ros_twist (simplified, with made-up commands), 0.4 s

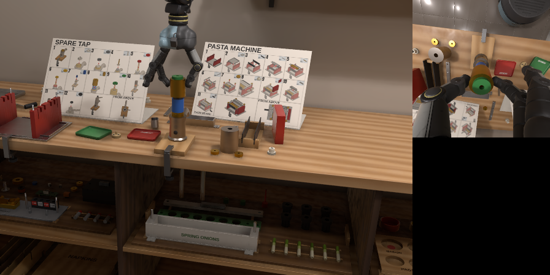R 666 -421 215, 0 0 -100, -10 100 0, 43, tips 0 -35 176, 30 95 177, 0 32 178, -30 98 176. Camera -794 -851 600, 91 21 -35, 23 -97 3

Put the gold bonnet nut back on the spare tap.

twist: {linear: {x: 0.004, y: -0.003, z: -0.019}, angular: {x: 0.02, y: 0.01, z: 0.00}}
gripper: {position: 0.029}
thumb: {thumb_x: 0.000, thumb_y: 0.000, thumb_z: 0.000}
index: {index_x: 0.000, index_y: 0.000, index_z: 0.000}
middle: {middle_x: 0.000, middle_y: 0.000, middle_z: 0.000}
ring: {ring_x: 0.000, ring_y: 0.000, ring_z: 0.000}
